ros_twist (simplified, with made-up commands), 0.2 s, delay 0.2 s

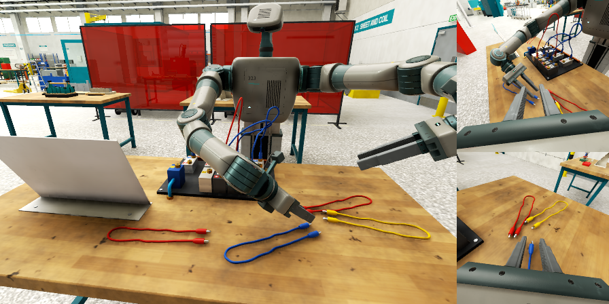R 664 124 914, -39 67 -63, 86 51 0, 34. L 704 236 1101, -31 -78 -55, -93 36 2, 34. Base. Camera 1271 -19 1327, -93 -12 -36, -13 99 0

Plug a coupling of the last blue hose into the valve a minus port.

right_twist: {linear: {x: -0.001, y: -0.001, z: -0.052}, angular: {x: 0.00, y: 0.00, z: 0.00}}
right_gripper: {position: 0.034}
left_twist: {linear: {x: 0.000, y: 0.000, z: 0.000}, angular: {x: 0.00, y: 0.00, z: 0.00}}
left_gripper: {position: 0.034}
cmd_vel: {linear: {x: 0.000, y: 0.000}, angular: {z: 0.00}}
